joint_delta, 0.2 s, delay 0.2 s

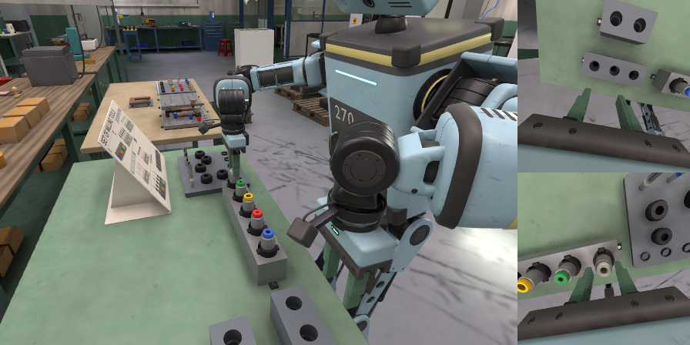R joints 87 40 -82 115 -102 93 -105, 397 -155 973, 0 0 -100, 0 -100 0, 39. L joints 131 76 -119 117 -84 87 -142, 378 401 1058, 0 0 -100, -1 -100 0, 46. Torso joints 499. Base. Camera 592 655 1413, -28 -83 -48, -95 32 1

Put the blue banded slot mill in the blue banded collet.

R508500506503511508502501 B500500500
